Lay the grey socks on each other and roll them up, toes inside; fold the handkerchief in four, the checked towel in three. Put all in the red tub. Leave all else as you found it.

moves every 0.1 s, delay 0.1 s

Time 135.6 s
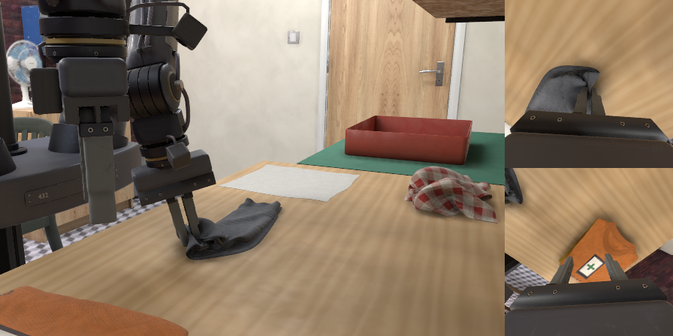C513 R465533350500600500539500408060e398442375 L476569418521597507407522471008e459452465

hold
L502490503496497510500
L504481505492493520500
L507476507489491524500
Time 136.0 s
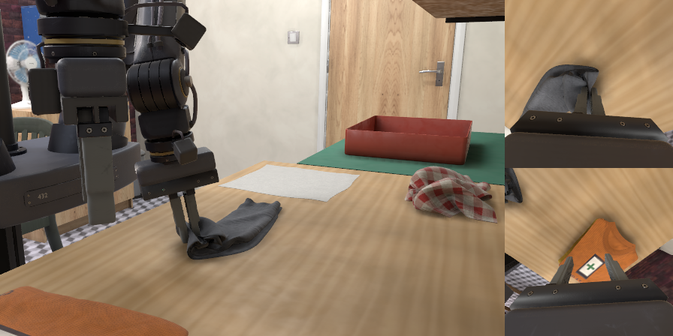C513 R465534350500600500539500408060e398442375 L477566418512599504406513468006e462452468

L506477507489491524500
L505481507488490523500
L507485508487488523500e533517547
L509489509487487521500e530520546
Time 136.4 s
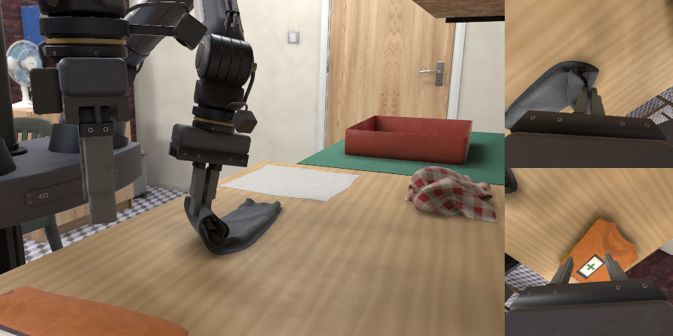C513 R465533350500600500539500408060e398442375 L479558421479597488414476456006e478453488

L510492511487486520500
L511499513487485518500
L515506516486482517500
L518514518487481515500
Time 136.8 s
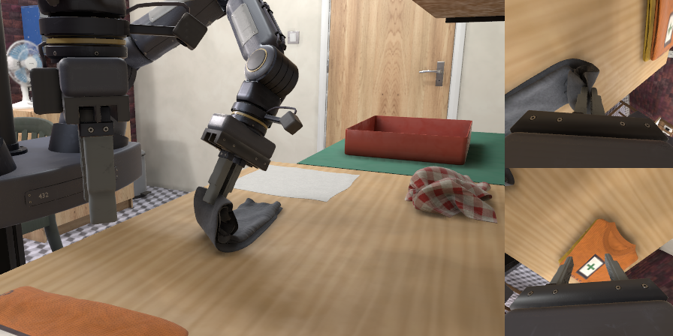C513 R465533350500600500539500408060e398442375 L484556425458583464435445447006e489462507

L519519520488481512530
L513514514492487507500
L504505506497495503500
hold
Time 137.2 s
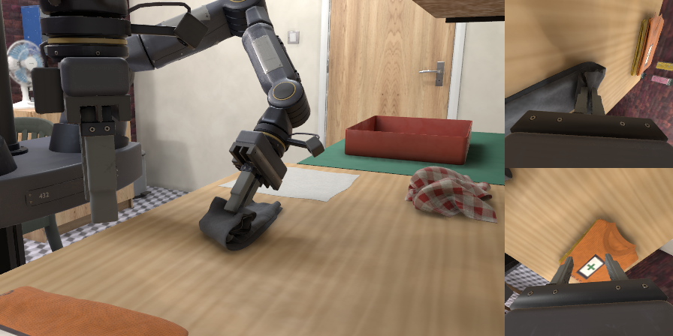C513 R465533351500600500539500408060e398442375 L491562432457571444457429444007e495473524

hold
hold
L500498502501500499500
L505487508505500496500
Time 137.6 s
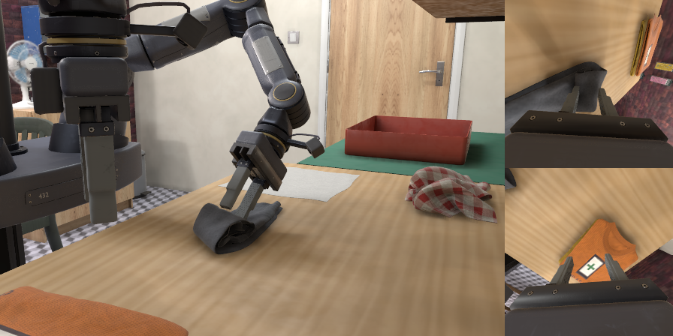C513 R465533350500600500539500408060e398442375 L491562432457571444457429444036e495474524

L508477513510501491500
L503477507515504485500
L494485497518506479511
L487492488520509476500
